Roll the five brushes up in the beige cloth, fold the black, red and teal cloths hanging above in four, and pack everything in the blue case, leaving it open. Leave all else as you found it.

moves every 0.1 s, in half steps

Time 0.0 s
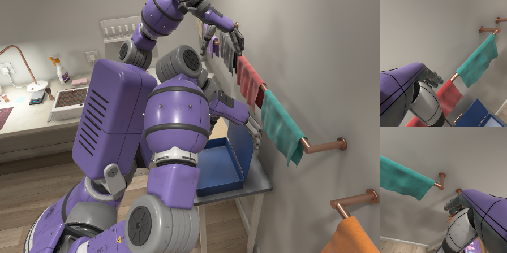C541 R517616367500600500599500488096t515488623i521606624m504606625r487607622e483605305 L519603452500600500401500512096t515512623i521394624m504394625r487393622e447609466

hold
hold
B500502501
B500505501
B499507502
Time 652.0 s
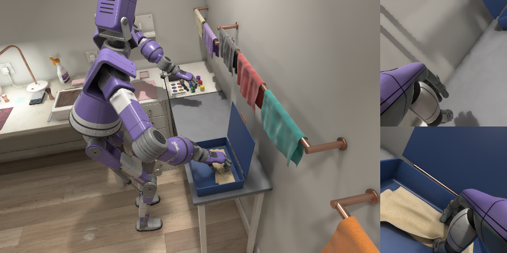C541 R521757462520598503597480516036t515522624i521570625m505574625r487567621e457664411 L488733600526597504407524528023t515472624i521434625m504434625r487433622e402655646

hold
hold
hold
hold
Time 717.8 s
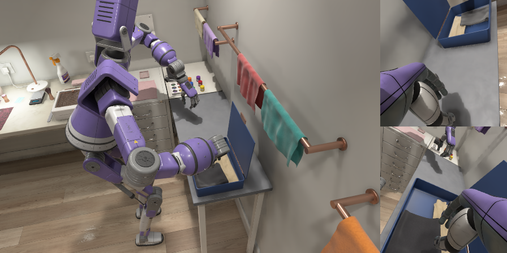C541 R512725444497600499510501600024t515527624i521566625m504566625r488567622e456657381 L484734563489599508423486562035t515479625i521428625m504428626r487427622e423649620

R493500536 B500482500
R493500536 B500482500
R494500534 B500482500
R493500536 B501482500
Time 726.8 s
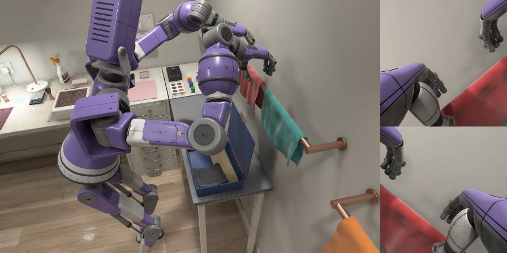C541 R551626454526596508591473530048t515515624i521579625m504579625r488579622e505631383 L544626495528596501404528500047t515484625i521422625m504422626r487422622e470619553

R506522500 L508522503
R506520500 L506520502
R504516499 L504516501
R504516501 L504514501
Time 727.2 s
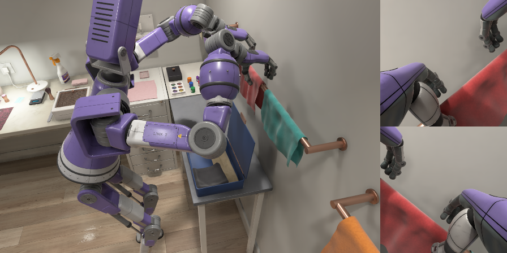C541 R553630454526596508591473530048t515515624i521579625m504579625r488579622e505634382 L545630496528596501404528500047t515484625i521422625m504422626r487422622e471621554

R504512501 L504512501
R502508501 L502508501
R502506501 L502504501
L500502500
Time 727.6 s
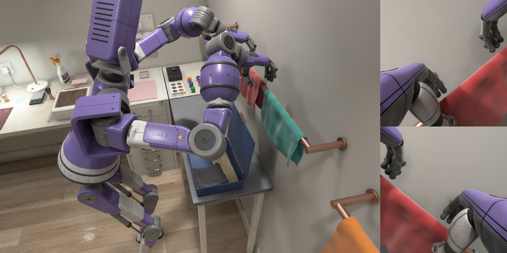C541 R553632454526596508591473530048t515515624i521579625m504579625r488579622e505635382 L545632496528596500404528500047t515484625i521422625m504422626r487422622e471622554

hold
hold
hold
Rt500505500i500495500m500495500r500495500 Lt500494500i500505500m500506500r500505500
hold
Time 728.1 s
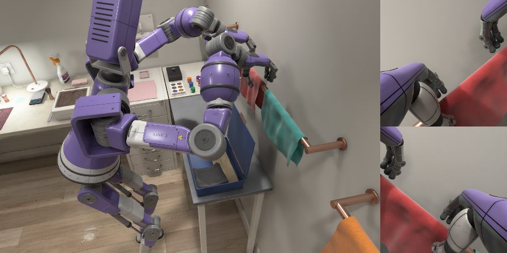C541 R553632454526596508591473530043t515518624i521576625m504576625r488576622e505635382 L545632496528596500404528500041t515481625i521425625m504425626r487424622e471622554

Rt500505500i500495500m500495500r500495500 Lt500494500i500505500m500506500r500505500
Rt500504500i500495500m500495500r500495500 Lt500495500i500505500m500506500r500506500
Rt500504500i500495500m500496500r500494500 Lt500496500i500505500m500506500r500506500
Ri500495500m500495500r500494500 Lt500495500i500505500m500506500r500506500
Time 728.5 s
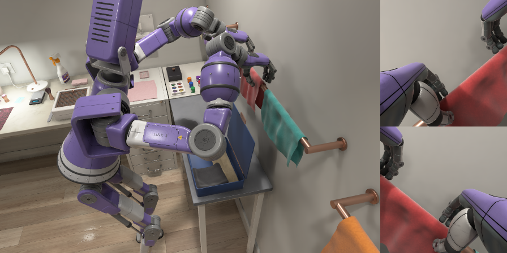C541 R553632454526596508591473530032t515523624i521570625m504570625r488569622e505635382 L545632496528596500404528500028t515475625i521431625m504433626r487432622e471622554

Rt500504500i500495500m500496500r500494500 Lt500495500i500505500m500506500r500506500
Rt500504500i500495500m500496500r500494500 Lt500495500i500505500m500506500r500506500
Rt500504500i500495500m500495500r500494500 Lt500495500i500505500m500506500r500506500
Rt500504500i500495500r500494500 Lt500495500i500505500m500506500r500506500
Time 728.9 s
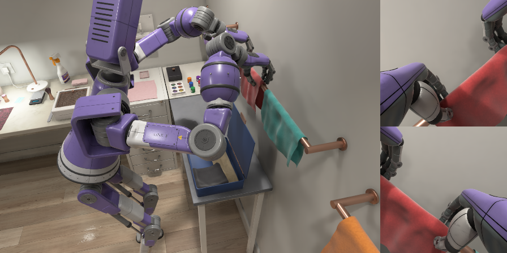C541 R553632454526596508591473530022t515527624i521564626m504564625r488562622e505635382 L546632496528596500404528500018t515470625i521436626m504439626r487439622e471622554

Rt500504500i500494500m500495500r500494500 Lt500494500i500506500m500507499r500506500
Rt500505500i500493499m500495500r500494500 Lt500493499i500507499m500508498r500506500
R498500499t500505500i500492499m500495500r500494499 Lt500497499i500508499m501504498r500506499
Rt500506500i500496499m500494500r500493499 Lt500493498i500505499m501505498
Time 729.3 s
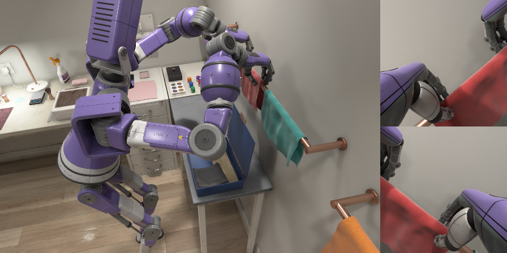C541 R554632454526596508591472530018t515529625i522562627m504561626r487558623e505635382 L546632496528596500404528500017t516471626i521438627m504440627r487443623e471622554

Rt500502499m500494499r500492499 Lt500490497i500506498m501506497r501504499
Rt500505499i499494499m500497499r500497499
Rt500509498i499492498m500496498r501495498 Lt500490498
Rr501495498 Lm500505498
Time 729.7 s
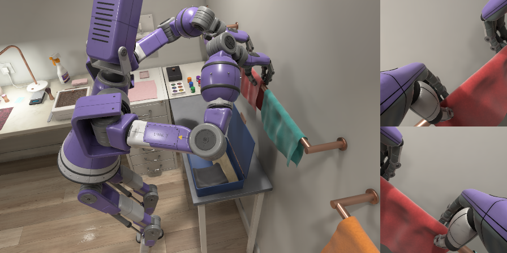C541 R554632454526596508591472531017t515529625i521562627m504560627r487557623e505635382 L546632496528596500404528500017t516471625i521438626m504440627r487443623e471622554

hold
hold
hold
hold
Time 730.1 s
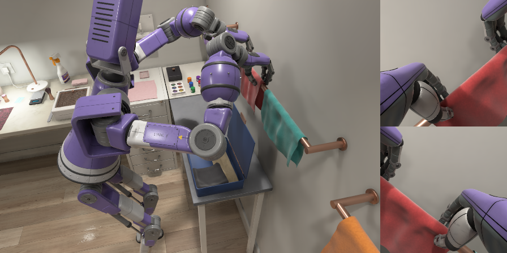C541 R554632454526596508591472531017t515529625i521562627m503560627r487557624e505635382 L546632496528596500404528500016t516470625i521438626m504440627r487443623e471622554

hold
hold
hold
hold
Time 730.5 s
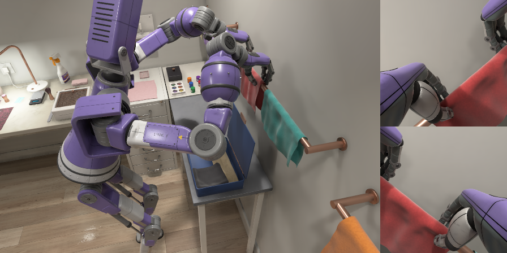C541 R554632454526596508591472531017t515529625i521562627m503560627r487557623e505635382 L546632496528596500404528500016t516470625i521438626m504440627r487443623e471622554

hold
hold
hold
hold
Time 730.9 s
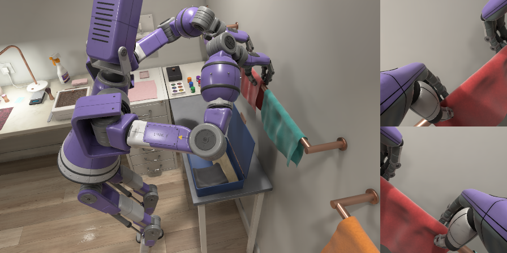C541 R554632454526596508591472531017t515529625i521562627m503560627r487557623e505635382 L546632496528596500404528500016t516470625i521438626m504440627r487443623e471622554

hold
hold
hold
hold
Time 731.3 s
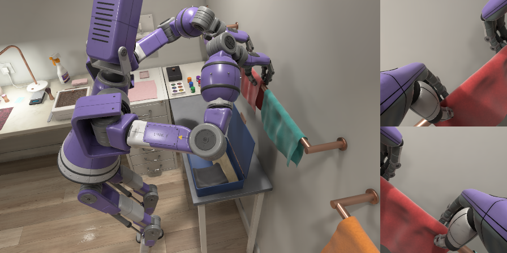C541 R554632454526596508591472531017t515529625i521562627m503560627r487557623e505635382 L546632496528596500404528500016t516470625i521438626m504440627r487443623e471622554

hold
hold
hold
hold
